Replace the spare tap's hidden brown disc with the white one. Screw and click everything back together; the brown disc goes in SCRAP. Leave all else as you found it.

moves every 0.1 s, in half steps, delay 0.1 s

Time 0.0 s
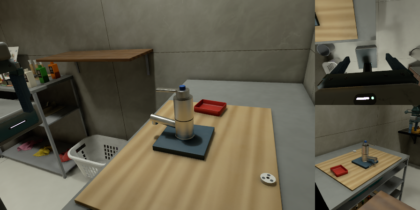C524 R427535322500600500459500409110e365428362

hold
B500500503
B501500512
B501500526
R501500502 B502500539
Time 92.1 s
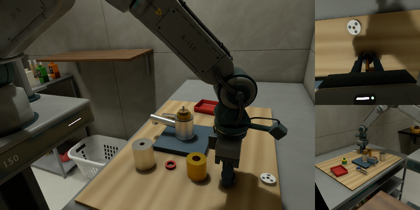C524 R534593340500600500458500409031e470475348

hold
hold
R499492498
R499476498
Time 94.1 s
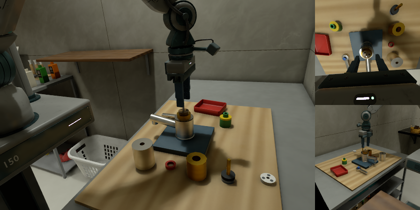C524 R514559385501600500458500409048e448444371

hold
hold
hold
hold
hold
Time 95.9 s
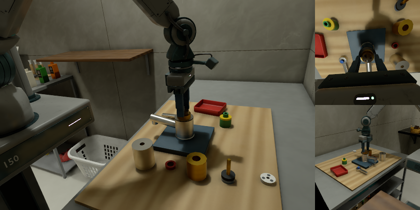C524 R514568385500600500458500409031e453448372

hold
hold
R500498500500500500493
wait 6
R500484500
R500468500
R500452500502500499500
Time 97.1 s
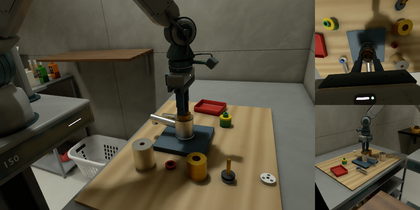C524 R514567385500600500458499409031e452448372

R500444500
R505442504
R507454512
R518480531
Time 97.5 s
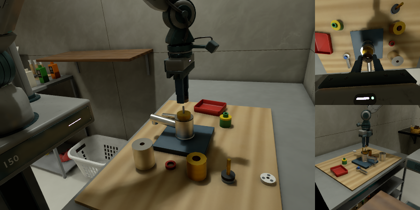C524 R514558386500600500458500409031e447443371

R531496549
R543506565
R549514578
R551522581
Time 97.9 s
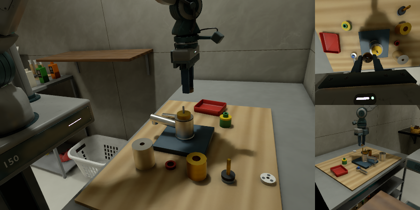C524 R521554396500600500458500409031e451446376

R553528580
R552530579
R552532579
R552534579
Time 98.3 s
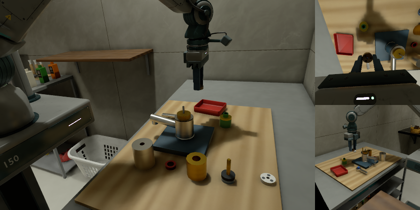C524 R531559411500600500458500409031e461458386

R550534575
R543528568
R536522556
R526516540
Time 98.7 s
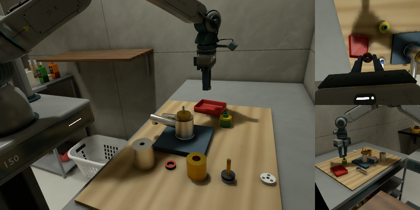C524 R543566430500600500458500409031e469474396

R515512526
R507506512
hold
hold
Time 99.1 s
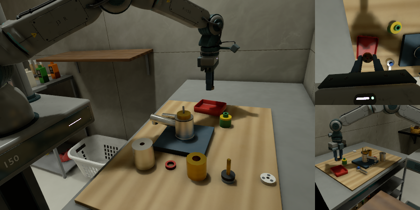C524 R547569436500600500458500409031e471482400

hold
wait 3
R500514500
R500530500
R500554500
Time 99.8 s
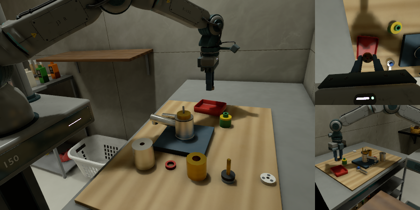C524 R547570436500600500458500409031e472482400

R500566500
R499570498
R500560500
R500544500
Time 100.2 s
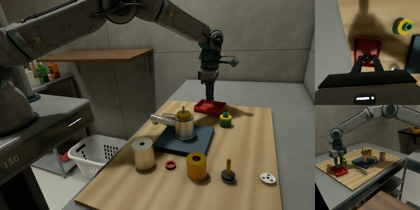C524 R547583436500600500458500409031e474489401

R500528500
R500518500
R499516498
hold
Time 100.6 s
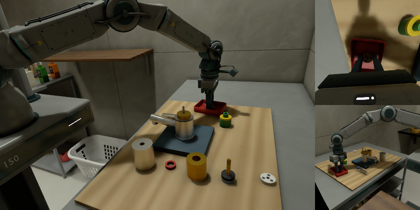C524 R547591436500600500458500409031e475494402

hold
R500500500
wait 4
R500502500
hold
hold
R500502500500500500510
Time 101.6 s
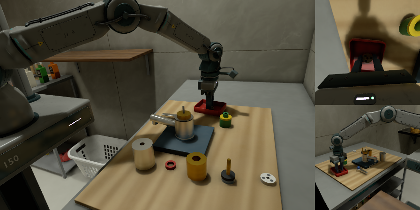C524 R547592436500600500458500409031e475495402

hold
hold
hold
R500490500
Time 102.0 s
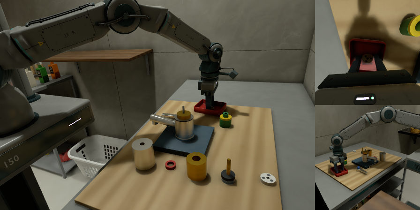C524 R547592436500600500458500409041e475495402

R500478500
R500458500
R499438498
R500428488
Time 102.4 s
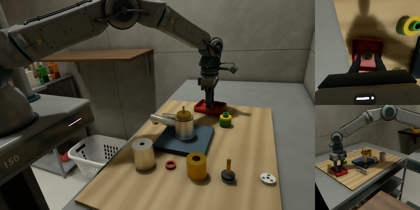C524 R547588436500600500458500409041e474492402

R502432473
R505450450501500502507
R506472424
R507490407
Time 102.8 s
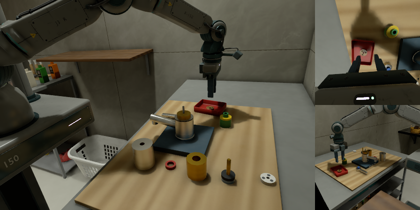C524 R547573428500600501458500409048e472482398

R510496399
R510500399
R510500399e504486440
R508500397e504490440
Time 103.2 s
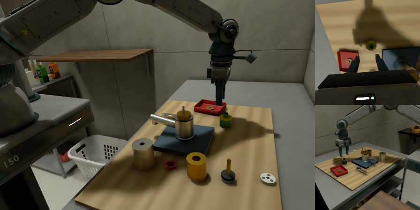C524 R549573407500600501458501409048e473477386

R510500396e501494443
R511500398e500498446
R510500399e499500447
R508500397e500504449
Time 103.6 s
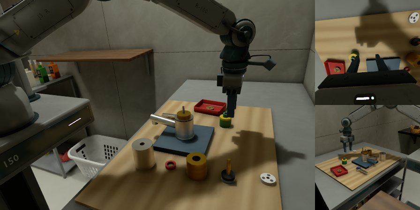C524 R552573384500600501458500409048e474476373

R508500397e498506450
R510500399e500510449
R510500399e500516446
R510500399
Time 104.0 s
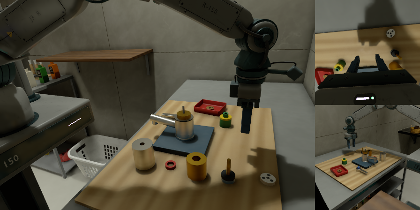C524 R553573362499600501458500409048e474477362

R510500399499500498500
R508506412
R506514431
R504520456
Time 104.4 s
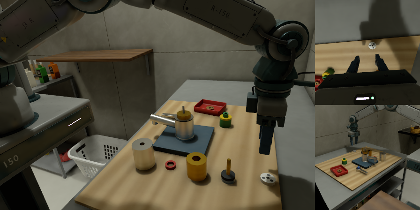C524 R555573343500600500458500409048e474482351

R502522480
R501518495
R500510500
hold
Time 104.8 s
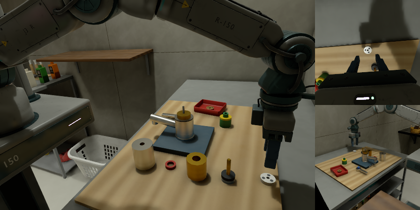C524 R556578337500600500458500409048e475486348

hold
hold
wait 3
R501512497
R502526496
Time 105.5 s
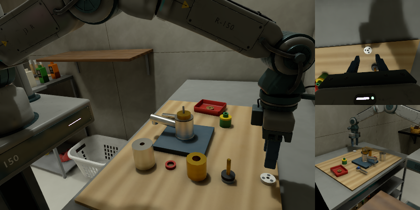C524 R556578338500600500458500409048e475486348

R502542496
R502550499
R500546500
R500538500
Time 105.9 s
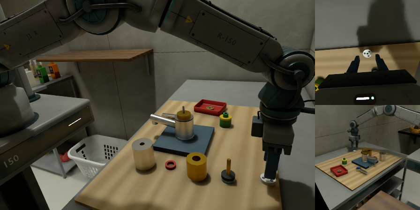C524 R556586337500600500458500409048e477492348

R500528500
R500520500
hold
R500502500
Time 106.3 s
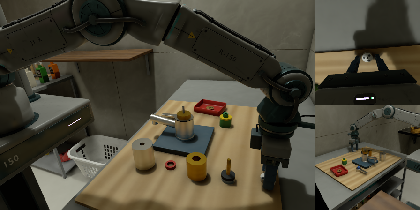C524 R556592337500600500458500409048e478496348

R500500500500500500477
hold
hold
hold
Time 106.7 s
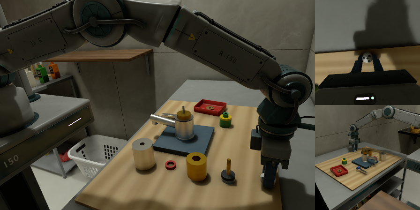C524 R556593337500600500458500409030e478496348

hold
R500500500500500500495
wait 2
R500486500
R500468500
R498444501
R497428502
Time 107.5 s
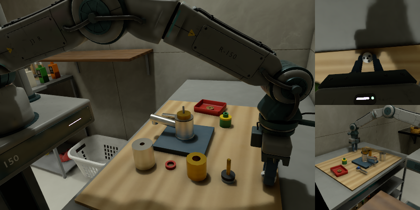C524 R556590337500600500458500409029e477494348

R488422512
R478426525
R462440546
R448456561
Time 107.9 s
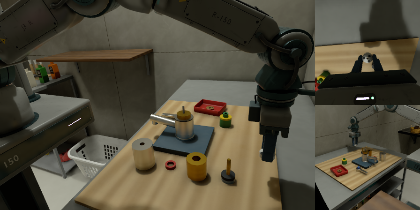C524 R555576339500600500458500409029e473481350

R437466570
R434470572
R435470574
R436472573
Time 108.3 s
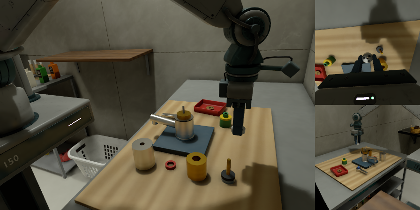C524 R543567352500600500458500409029e465463356

R440476571
R445482563
R455488550
R464492540
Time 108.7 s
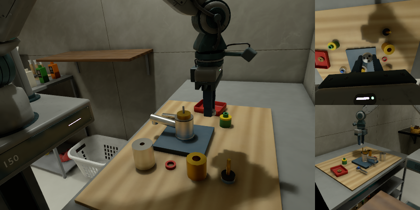C524 R528561369500600500458500409029e456452364

R467496538
R465498539
R467498538
R468500536
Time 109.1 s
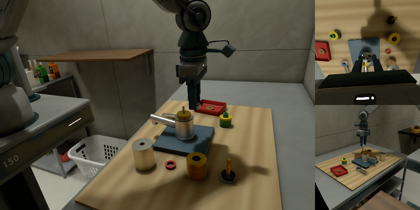C524 R520560378500600500458500409029e452447368

R472502531
R479502524
R489500513
hold
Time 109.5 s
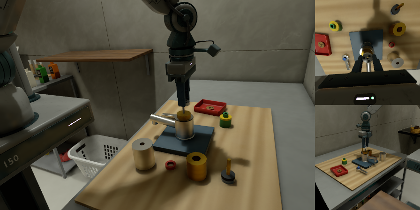C524 R515560384500600500458500409029e449444371

hold
hold
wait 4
R500502500
R500504500
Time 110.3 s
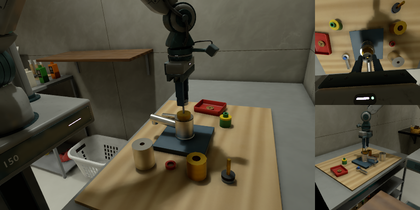C524 R514560385500600500458500409029e449444371

R500508500
R500510500
R500510500
R499510498
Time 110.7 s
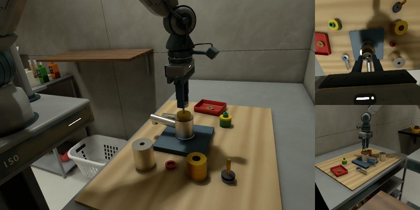C524 R514562385500600500458500409029e450445371

R499510498
R500510500
R500510500
R500510500
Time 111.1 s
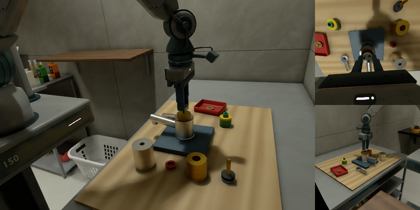C524 R514564385500600500458500409029e451446372

R500510500
R500510500e506506494
R500510500e506506494
R500510500e506506499
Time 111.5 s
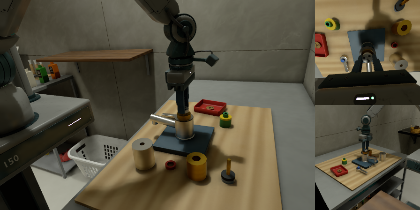C524 R514566385500600500458500409029e452447371

R500510500e505504501
R500510500e505504501
R499510498e504506500
R500500500
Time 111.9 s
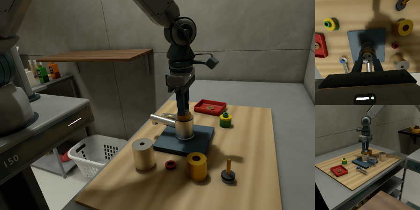C524 R514568385500600500458500409029e453448371

hold
hold
hold
hold
hold
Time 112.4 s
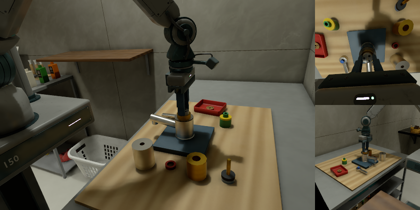C524 R514568385500600500458500409029e453448371

R499500498500500500514
hold
hold
hold
R500494500
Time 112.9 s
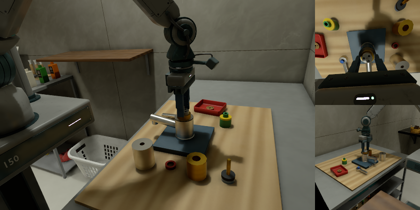C524 R514568385500600500458500409043e453448371

R500480500
R501462497
R502448492
R510448478
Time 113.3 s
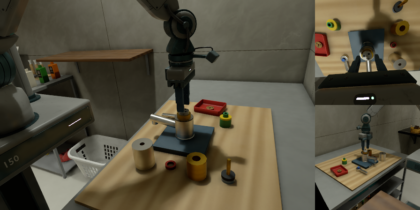C524 R514562385500600500458500409043e451446371

R525470448
R536494423498500501505
R541512408
R542520407500500500500
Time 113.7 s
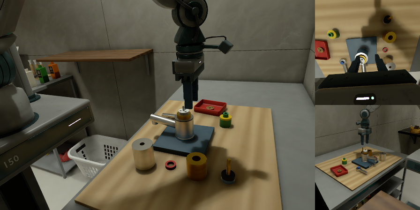C524 R520557372500600500458500409048e449445366

R541526408
R541532408
R541534408
R537536417
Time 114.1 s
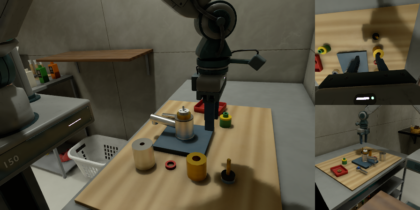C524 R528562355500600500458500409048e456453357

R526540438
R517540462
R509534483
R503524493
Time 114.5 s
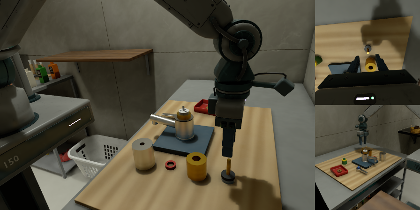C524 R534571341499600500458500409048e462462349

R502512499
hold
hold
R498498501
hold
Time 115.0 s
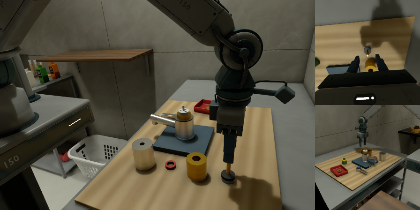C524 R535574340500600500458500409048e464465349

hold
hold
R497516499
R497534499
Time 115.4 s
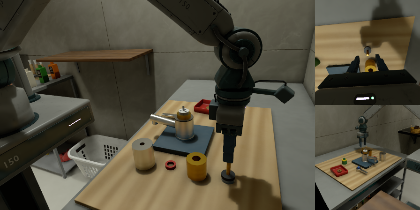C524 R534574340500600500458500409048e464464349

R498550501
R500558500
R500556500
R500550500
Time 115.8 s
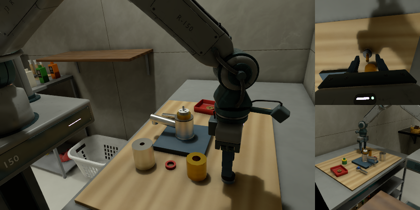C524 R534585340500600500458500409048e467469348

R500536500
R500524500
R500512500
hold
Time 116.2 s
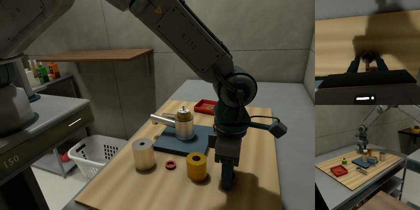C524 R534593340500600500458500409048e470475348

hold
R499498498500500500460
R499500498500500500460
R500500500500500500460
R498500501500500500490
